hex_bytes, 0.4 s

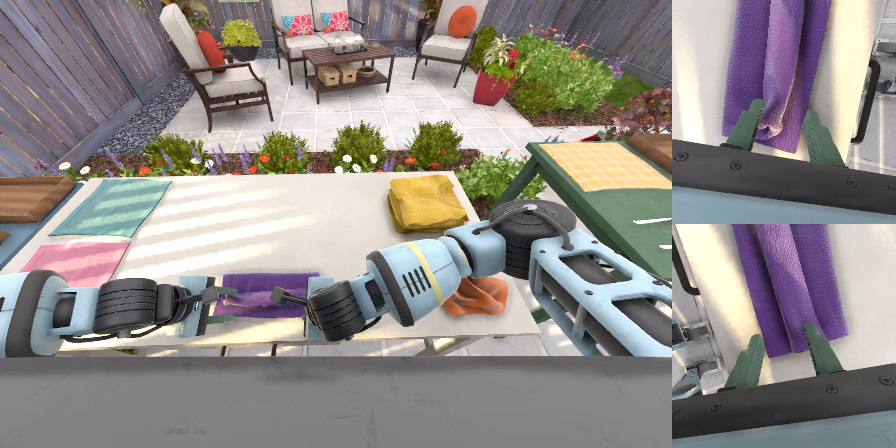R -66 542 186, -33 88 33, 2 -35 94, 46. L -253 541 187, 34 89 31, -3 34 -94, 46. Base. Head 0 52. Camera 1361, 0 78 62, 100 0 0

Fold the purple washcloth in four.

82D87079295F78E8727428167AB785698789797759800800800800800
